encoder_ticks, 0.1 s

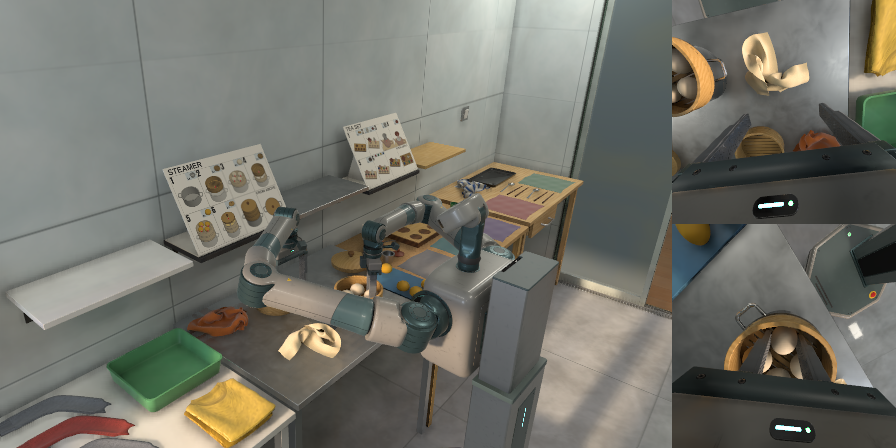R joints 95 30 -88 124 97 -91 47, 466 -85 102, 0 0 -100, -73 68 0, 46. L joints 107 40 -91 100 -75 97 -118, 595 209 206, 0 0 -100, 0 100 0, 128. Torso joints 596. Base. Camera -549 1257 1126, 61 -68 -40, -74 -67 1
3133,2388,1051,3461,3148,1009,2587,46,3270,2498,1011,3191,1194,3154,703,128,596,0,0,2048

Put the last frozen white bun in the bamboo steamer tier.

3134,2388,1051,3460,3149,1009,2586,60,3270,2498,1011,3191,1194,3154,703,128,596,0,0,2048
